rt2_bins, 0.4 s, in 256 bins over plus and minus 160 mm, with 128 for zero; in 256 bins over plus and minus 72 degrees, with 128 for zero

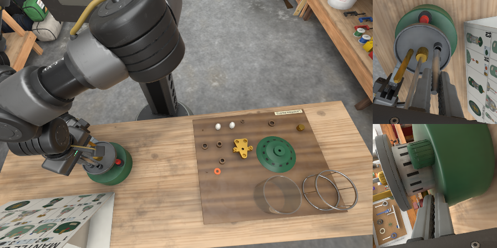R 474 -19 85, 35 89 -30, -11 -27 -96, 3. L 565 54 230, -4 -20 -98, 99 -16 0, 11. Base. Camera 651 413 735, -43 -13 -89, -17 98 -6

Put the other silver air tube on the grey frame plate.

0 128 128 128 128 128 128 239 129 126 124 128 128 128 255 128 128 128
